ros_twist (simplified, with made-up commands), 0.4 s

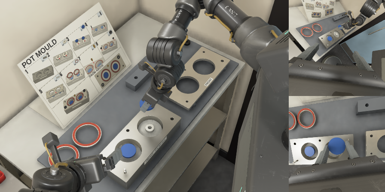R 429 -349 975, 35 -8 -93, -25 -97 -1, 52. L 458 36 1234, -4 -75 -66, -92 -24 32, 110. Base. Camera 223 426 2001, 17 -61 -78, -97 -26 -1

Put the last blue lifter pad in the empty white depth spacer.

right_twist: {linear: {x: -0.038, y: 0.077, z: -0.090}, angular: {x: -0.01, y: 0.01, z: 0.19}}
right_gripper: {position: 0.042}
left_twist: {linear: {x: 0.000, y: 0.000, z: 0.000}, angular: {x: 0.00, y: 0.00, z: 0.00}}
left_gripper: {position: 0.110}
cmd_vel: {linear: {x: 0.000, y: 0.000}, angular: {z: 0.000}}
